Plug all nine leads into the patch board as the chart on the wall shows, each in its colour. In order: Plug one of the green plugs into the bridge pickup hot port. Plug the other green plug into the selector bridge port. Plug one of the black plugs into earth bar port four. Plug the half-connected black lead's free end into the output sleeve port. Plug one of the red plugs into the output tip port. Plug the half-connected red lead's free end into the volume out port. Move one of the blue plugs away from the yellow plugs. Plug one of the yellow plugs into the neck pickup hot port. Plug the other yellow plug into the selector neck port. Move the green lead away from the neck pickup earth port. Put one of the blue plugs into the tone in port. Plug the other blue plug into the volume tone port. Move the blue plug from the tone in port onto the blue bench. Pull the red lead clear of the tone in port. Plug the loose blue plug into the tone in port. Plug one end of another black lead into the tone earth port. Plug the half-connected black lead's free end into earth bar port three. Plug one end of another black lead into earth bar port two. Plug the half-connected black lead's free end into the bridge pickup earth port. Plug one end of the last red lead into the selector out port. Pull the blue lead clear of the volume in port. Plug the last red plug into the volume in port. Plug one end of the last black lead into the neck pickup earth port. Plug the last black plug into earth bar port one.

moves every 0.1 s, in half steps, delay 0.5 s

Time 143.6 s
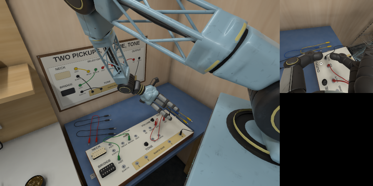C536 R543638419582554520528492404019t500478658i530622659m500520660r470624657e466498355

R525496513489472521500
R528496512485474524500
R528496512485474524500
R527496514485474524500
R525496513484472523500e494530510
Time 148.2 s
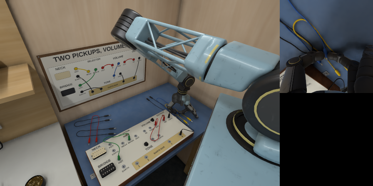C536 R569679437500600499599500489006t500483658i530621660m500513660r470624657e491535398

Ri500493505m500473481r500492506
Rt500518488r500492505
Rt500518488m500472480r500492505
R497506501i500496503r500492505
R496508500r500492505
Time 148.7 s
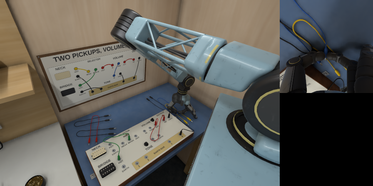C536 R570679437501600500599499488002t500485658i530614666m500510659r470615665e491535398

R496510500
R496510500
R496510500
hold
R496510500
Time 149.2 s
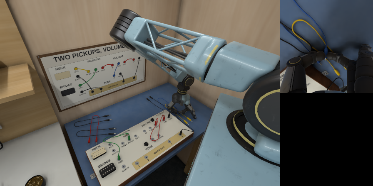C536 R570679437503600500599497488002t500485658i530612668m500510660r470610668e490535397

hold
R496506500
R496502500
R497492501
R497480501
R497470501t500519488r500492505
R500468500r500492504
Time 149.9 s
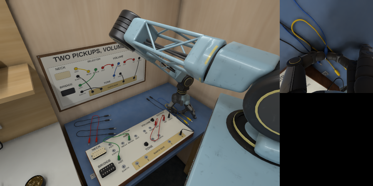C536 R570679437503600499599497489002t500485658i530612668m500510660r470610668e489535397

R500478500
hold
Rm500471479r500496502
hold
R502500501
